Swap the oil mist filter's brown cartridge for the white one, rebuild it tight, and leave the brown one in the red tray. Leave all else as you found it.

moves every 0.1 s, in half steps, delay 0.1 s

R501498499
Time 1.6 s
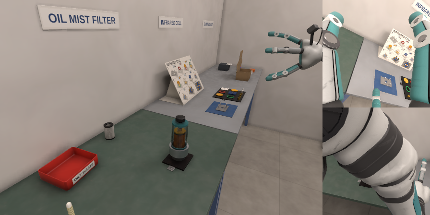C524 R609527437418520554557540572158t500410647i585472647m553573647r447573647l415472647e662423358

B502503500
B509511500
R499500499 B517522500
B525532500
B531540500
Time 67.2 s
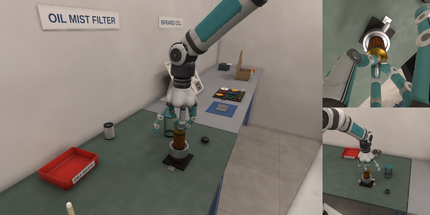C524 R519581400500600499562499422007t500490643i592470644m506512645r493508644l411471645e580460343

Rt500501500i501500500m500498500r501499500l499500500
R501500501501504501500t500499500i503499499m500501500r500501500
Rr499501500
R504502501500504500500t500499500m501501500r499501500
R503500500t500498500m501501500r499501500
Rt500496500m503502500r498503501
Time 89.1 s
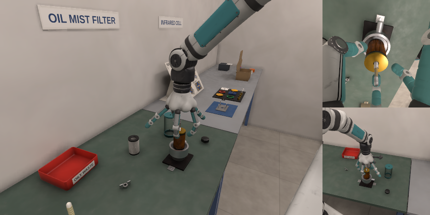C524 R519585400500600500529500404062t500462646i613463629m523532646r477532646l387464629e578461345

hold
Rt500502500m499498500r501498500
Rt500506500m497495500r503495500
Rt500509500m495492500r505492500
Rt500510500m493491500r506491500
Rt500501500i499500501m499499500r501499500
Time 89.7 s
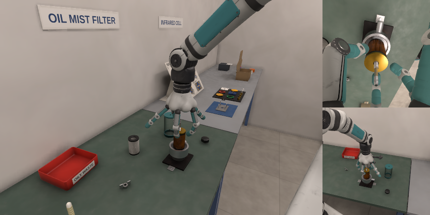C524 R519585400500600500529500404048t500469646i613463629m519526646r481526646l387464629e578461344

Rt500504499i497501503m497497499r503496499l504501504
Rt500505498i494502506m497496498r503496498l506502505
Rt500506498i492503507l506502505
Ri493502506l506502505
Ri494502505l506502505
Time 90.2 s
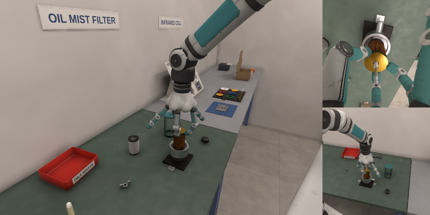C524 R519585400500600500529500404040t500473646i607465635m516523646r483523646l393466634e578461344

R503490500i495502504l506502505
R503474500i497501502l506502504
R503460500
R503452500
R501446499l504501502
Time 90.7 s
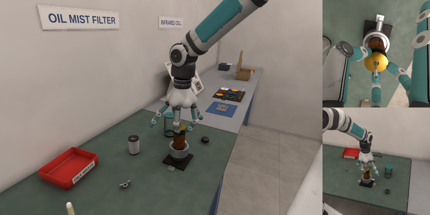C524 R519579400500600500529500404040t500473646i599468641m516523646r483523646l401468640e581459342

R501440499
R492444503499498501500i503499498l505501503
R474452508499496501500
R450470514500494500500l503501502
R426490519500492500500
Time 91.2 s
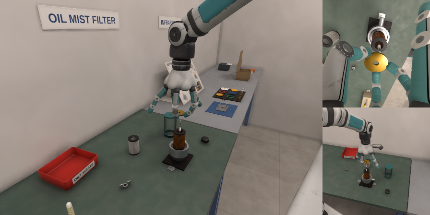C524 R514565401500600500531500405040t500473646i600468640m516523646r483523646l407469643e582459340

R415508523500490500500
R412518523500490500500
R415526523500492500500
R416534521501494501500
R422542521500494503500
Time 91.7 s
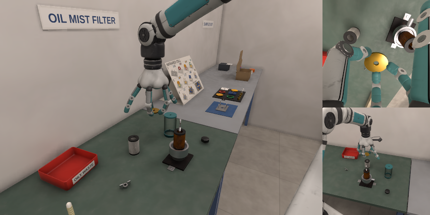C524 R490570407501600500539499408040t500473646i601467640m516523646r483523646l408470644e563471351

R426550519500494503500
R443554516
R468550509501498501500
R486534504
R499514501
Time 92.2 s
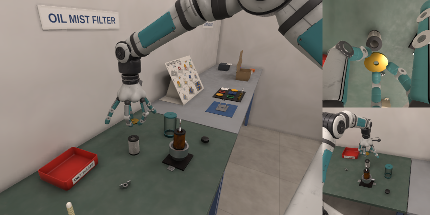C524 R474584410501600500542500409040t500473646i601467640m516523646r483523646l408470644e551483357

hold
R503496500
hold
hold
R503518503
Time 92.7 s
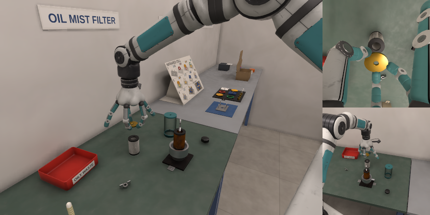C524 R474585410500600500542500409040t500473646i601467640m516523646r483523646l408470644e551483357

R504540504
R504556504
R504558501
R503546500
R503528500
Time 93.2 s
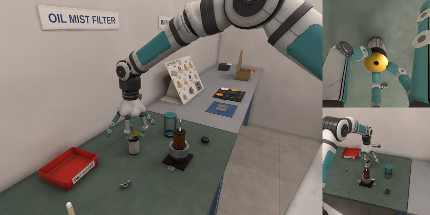C524 R474598411500600500542500409040t500473646i601467640m516523646r483523646l408470644e548488359

R503510500
R504502498
hold
hold
Rt500503499m498498499r501497499
R501498499500502500500t500501500m499499500r500499500
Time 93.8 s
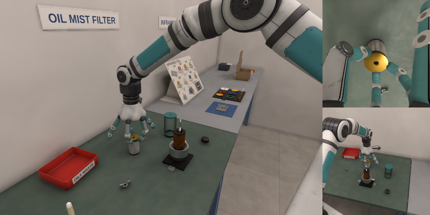C524 R474600411500600500542500409040t500473646i601467640m516523646r483523646l408470644e548489360

Rt500499500m501500500r500501500
R503498500500502500500m501501500r500501500
R503498500500504500500t500499500r500501500
R501496501t500499500m501501500r499501500
R503494500t500497500m502503500r498503500
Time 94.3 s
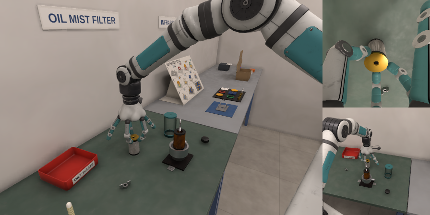C524 R474600411500600500540500408042t500471646i601467640m517524646r483524646l408470644e548489360

R503488500499502501500t500493500i504499497m504506500r496506500l493498496
R506464500500500503500t500489500i506498496m506508500r494508500l488496492
R510438498503496506500t500488501m507510501r493510501l488496492
R524418492506498508500t500489501i505498496m507509501r493509501l489496492
R540410485509504511500i508497493r495506500l490497492
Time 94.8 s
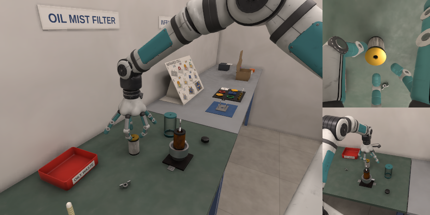C524 R475591411497600501541503409067t500458647i605466636m524533646r476533647l396466637e553481356

R559414480511508515500l493498494
R573426477512508519500l496499496
R584438473515510519500
R591448472514512518500i501500499l497499497
R593460469512512519500l498499498
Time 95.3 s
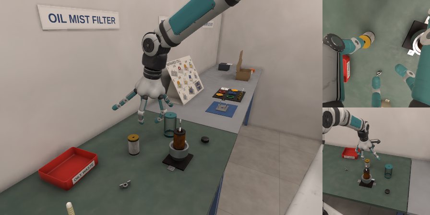C524 R493570405481597515531520407077t500453647i612463630m528537647r472538646l390464632e579459340

R599472468514512518500
R602488468512512516500i502500498l497499497
R595506470509512514500
R570532480508510510500i503499497
R542554492506508505500
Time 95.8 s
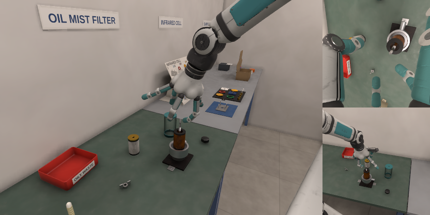C524 R518567397468591528516534407077t500453647i611464631m528538647r472538646l389464631e601453324

R514566502503504503500
R498568509i502499498
R495562509
R496554507
R496546504
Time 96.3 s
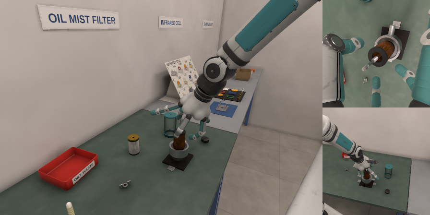C524 R520584399467589530513536408078t500453647i613463629m528538647r472538646l389464631e591455333

R496538504
R500520503
Ri499500500
hold
Ri500500499
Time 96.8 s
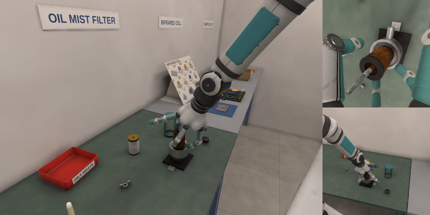C524 R519591399467589531513536408078t500453647i612463630m528538647r472538646l389464631e587456336

Rt500503500i502500498m498498500r501499500
Rt500506500m496495500r503496500
Rt500509500m495493500r505493500
Rt500510500m494492500r506492500
Rt500511500m493491500r507491500
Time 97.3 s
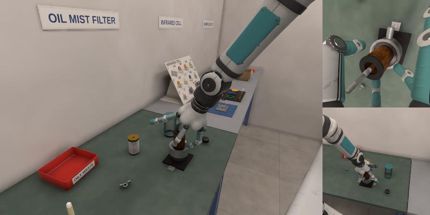C524 R519591399467589531513536408064t500461647i609465633m524532647r476533646l389464631e587456336

Rt500511500m493491500r507491500
Rt500506500m496495500r507491500
Rt500501499r503496500
Rt500503499r500499500
Rt500510497i502499498m496493497r503496498l499500499
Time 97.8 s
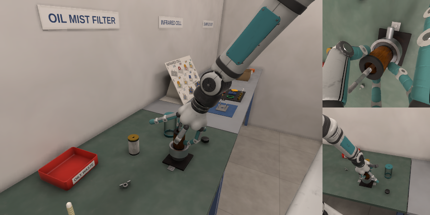C524 R519591399467589531513536408044t500470647i609465633m518525648r483524647l389464631e587456336

Rt500516494i499500500m492489495r506492495l502501502
Rt500518491i497501503m490485492r509488493l505502505
R501498501499500499500i495501504l507502506
R500490500494500495500t500516492i496501503l507502506
R499478501491500492500i496501503l506502504
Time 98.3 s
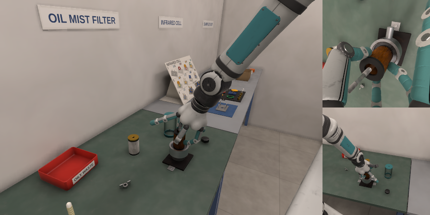C524 R519591399468590529514535407041t500474646i604466637m517525647r484524646l395466636e587456336

R500468503491500492500t500515493i497501502r508487493l504501503
R503462500493500493500i497501502l504501503
R503454500l504501503
R503448500i497501502l501500501
R503446500
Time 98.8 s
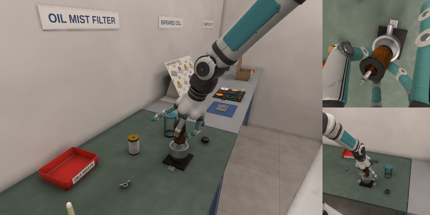C524 R519581399473593524515529405041t500474646i600467640m517525647r483524646l401468641e592455332

R503444500i497501502l499500499
R501440501
R501436501
R503432500
R499434499
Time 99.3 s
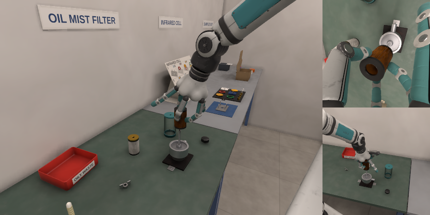C524 R519565399473593524515529405041t500474646i597468642m517525647r483524646l405469643e600453324

R477444498500496500500
R453460495499492499500
R427476491499486499500
R410488489500484500500
R403496488501484501500
